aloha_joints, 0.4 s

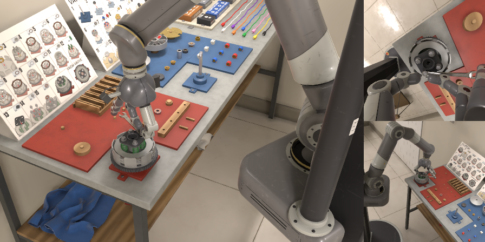R joints -33 21 -1 113 -11 60 16, 443 260 119, -10 1 -99, 99 -7 -10, 14, tips 0 -20 158, 30 123 159, 0 17 160, -30 122 159. Torso joints 753. Base. Camera -366 689 862, 65 -45 -61, -57 -82 1
[-0.573, 0.364, -0.016, 1.967, -0.197, 1.050, 0.288, 0.09, 0.000, -0.020, 0.158, 0.030, 0.123, 0.159, 0.000, 0.017, 0.160, -0.030, 0.122, 0.159, 0.753, 0.000, 0.000, 0.000]

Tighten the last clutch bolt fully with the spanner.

[-0.504, 0.479, -0.015, 1.813, -0.175, 1.364, 0.056, 0.09, 0.000, -0.021, 0.158, 0.030, 0.124, 0.158, 0.000, 0.018, 0.160, -0.030, 0.124, 0.157, 0.753, 0.000, 0.000, 0.000]
